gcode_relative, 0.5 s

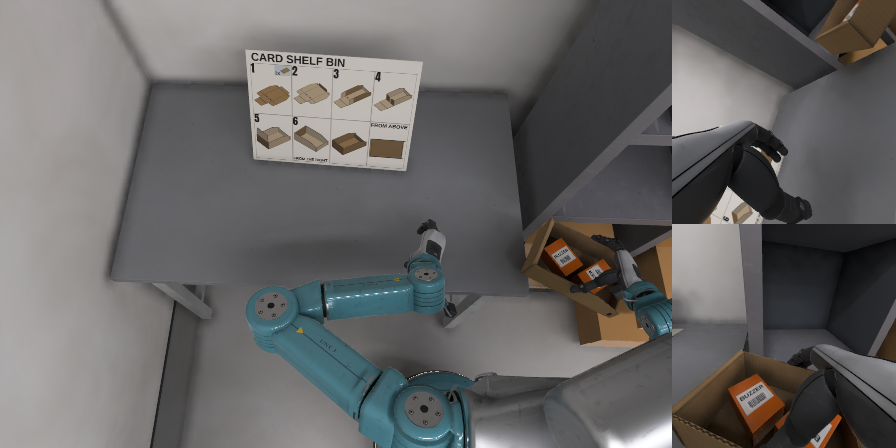R 423 -192 103, 29 51 -81, 87 -49 1, 96, tips 16 -24 117, 22 115 118, 4 115 120. L 431 198 133, 27 25 -93, -88 45 -13, 66, tips 15 -6 124, 21 -87 126, 4 -87 126. Base. Camera 74 361 1167, 37 2 -93, 4 -100 -1

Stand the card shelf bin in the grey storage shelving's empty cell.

T1 G91 G1 X5.9 Y-65.2 Z-0.3 A-0.1 B-0.2 C-18.2 S96.0
T1 M100 (index) -0.5 -2.1 0.2
T2 G91 G1 X0.0 Y0.0 Z0.0 A0.0 B0.0 C0.0 S66.5
